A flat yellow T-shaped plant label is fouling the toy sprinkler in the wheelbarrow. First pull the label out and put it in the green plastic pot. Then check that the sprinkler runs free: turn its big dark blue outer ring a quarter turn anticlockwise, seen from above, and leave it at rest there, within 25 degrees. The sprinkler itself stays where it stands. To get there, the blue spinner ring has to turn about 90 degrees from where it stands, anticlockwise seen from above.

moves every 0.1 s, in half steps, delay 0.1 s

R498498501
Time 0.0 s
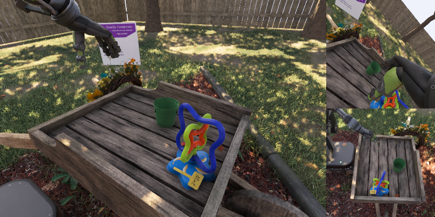C535 R449542375500600500554500584083t516498613i525600610m507602614r489602610l471598591e368480323

Ri499500500m500499500
Ri497500500m499483499r499492502l500498501
Ri495500500m499459487r498467499l501481506
Ri494500499m500452466r499447479l502457498
Ri495500499m500468463r500455457l503450476
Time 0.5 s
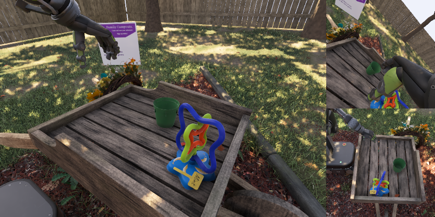C535 R449542375500600500554500584067t516498613i520600609m505562601r487568608l471577597e368480323

Rm501488470r501479457l503467463
Rm501497489r501498473l501489470
Rm500499495r501501490l500500486
Rm500500497r500500497l500501495
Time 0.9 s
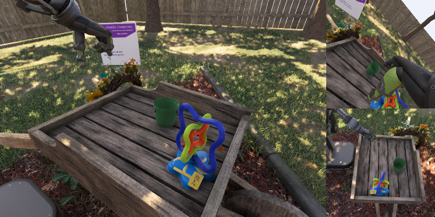C535 R449542375500600500554500584061t516498613i517600609m506550573r488547565l474544560e368480323

hold
R502506496500502500500t500504500i499493500
R514522489501508502500t500509499i501485493
R528546477501518502500t500512494i502483488
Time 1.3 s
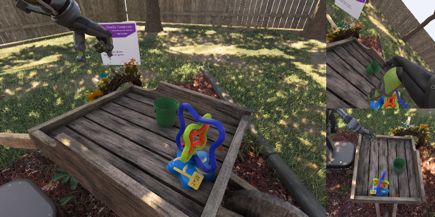C535 R450543374500600500556500583053t516502613i517591608m506550571r488546564l474544558e369480323

R545568466503530503500t501512489i502488489
R557586459505540503500t502512486i501491495
R565598453508552504500t502510489i501492499e557510516
R566606449511566504500t501510494i501495500e560514520
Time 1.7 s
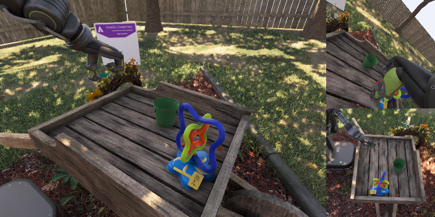C535 R460559366497600504575499566029t518518600i520576598m506550571r488546564l474544558e378481325

R566604449514582501500t500508498i500499500e562518519
R562596452518592500500t501504499i501494499m500500499r500500499e564518512
R552582456519596498500t500499499i500499500m500499500e565518501
R541568464520596496500t500502499e562518496
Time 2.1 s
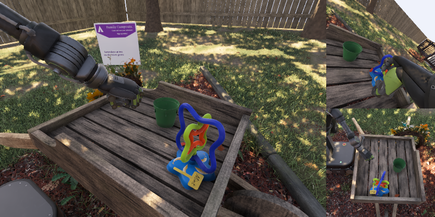C535 R473579357502599516599496514020t519524598i520572597m506550570r488546563l474544558e390485327

R531556472521598494500t500505498i500496499m500500499
R528546477521598494500t499500500i500501500m500501500
R523540481521596494500t500501500
R522540482522594495500m500500501
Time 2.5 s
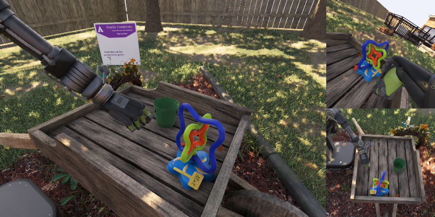C535 R479589352519595523586495449019t518526597i520572597m506550570r488546563l474544558e400490330

R520540481521594494500
R522540482519592495500e546554527
R522540482519590495500
R522540482519586495500
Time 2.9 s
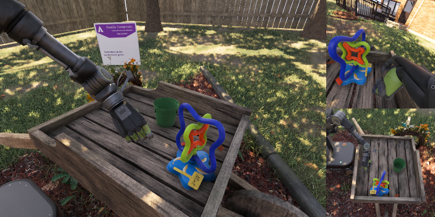C535 R484597348536591519539503408018t518527597i520573598m506550571r488546563l474544558e409501335

R522538482519580495500
R520534484515568496500
R517526489510550497500
R509516492506532498500
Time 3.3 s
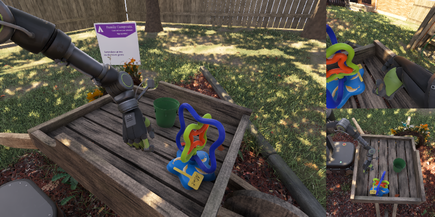C535 R488604345545589508493513401018t519527597i520573598m506550571r488546563l474544558e418512336

R505506496
R502498499502504499500
hold
hold
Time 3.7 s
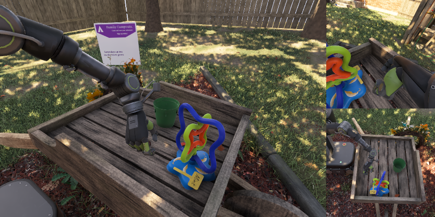C535 R489605344547588506486514402018t519527597i520573598m506550571r488546563l474544558e419514335

hold
hold
hold
R497496500
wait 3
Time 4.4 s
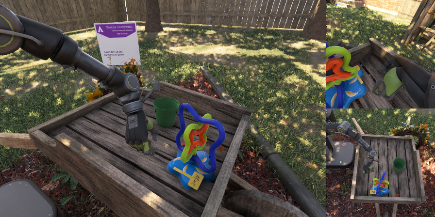C535 R489605344547588506486514402018t519527597i520573598m506550571r488546563l474544558e419514335

R499500498
R497510500e495512504
R497526500e495530504
R498542501e497546503
R500554500e501554502
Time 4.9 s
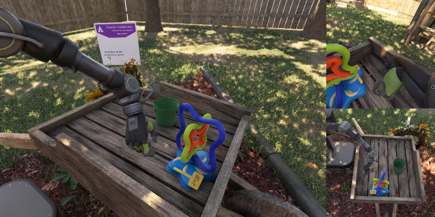C535 R489609344547588506486514402018t519527597i520573598m506550571r488546563l474544558e418519336

R500556500e504554502
R500546500e503546500
R498540501e500542500
R497538500e499542498
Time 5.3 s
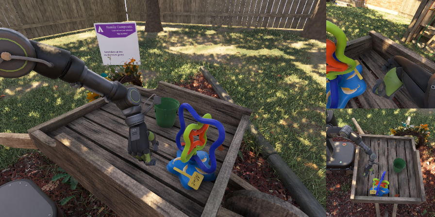C535 R489619344546588506486514402018t519527597i520573598m506550571r488546563l474544558e419529336

R497544500e500546500
R500540500e499542498
R500528500e497534497
hold
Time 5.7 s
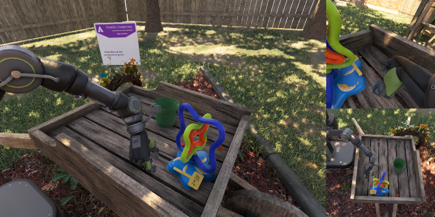C535 R489628344547588506486514402018t519527597i520573598m506550571r488546563l474544558e419537336

hold
hold
hold
hold
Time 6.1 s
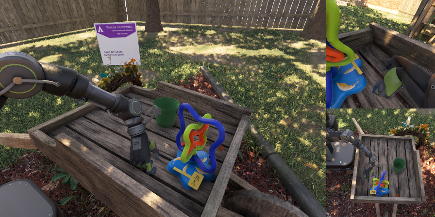C535 R489628344547588506486514402018t519527597i520573598m506550571r488546563l474544558e419538336

R502500499
R516504497
R536508497
R557512495503500500500
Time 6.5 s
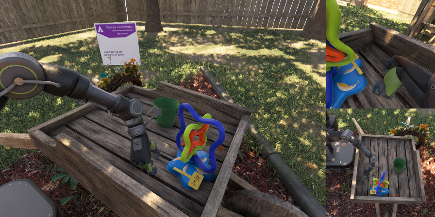C535 R491629344547588506486514402018t519527597i520573598m506550571r488546563l474544558e420541335

R567514494503498500500
R565516494
R556516496
R540516496
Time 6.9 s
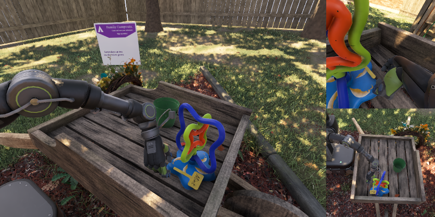C535 R504632343546589507487515402018t519527597i520573598m506550571r488546563l474544558e426553333

R527514496
R517512496
R510510497502500499500
R504506499
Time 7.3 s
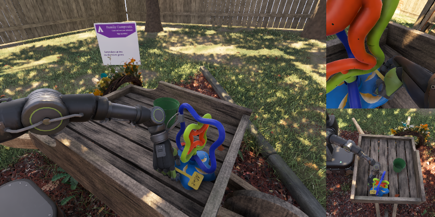C535 R509635342546589507487515402018t519527597i520573598m506550571r488546563l474544558e427562332

R500502500
hold
hold
R489496486t500505500i501495500
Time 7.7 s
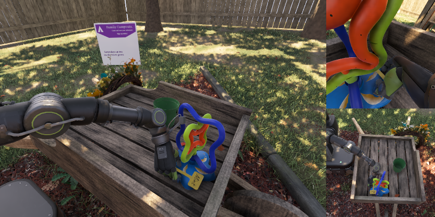C535 R509636342546588508487516402018t519527597i520573598m506550571r488546563l474544558e427562332

R480496472
R477496465i500495499
R481496467i500495499
R488498479i500495499
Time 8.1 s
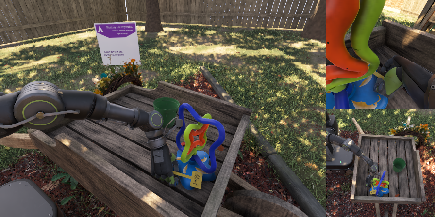C535 R506636336546588508487516402011t519532597i521568597m506550571r488546563l474544558e427552330

Rt500502500
Rt500503500i501496499
Rt500503500i501496499
Rt500503500i501496499
